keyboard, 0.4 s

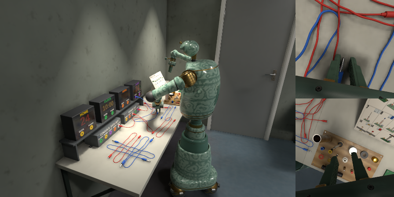R 259 398 2036, -24 97 -6, -23 0 97, 29. L 98 738 1630, 6 93 37, 99 0 -15, 20. Base. Camera 753, -1 34 94, 100 2 0

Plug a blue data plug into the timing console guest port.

L> a7 r1 s8
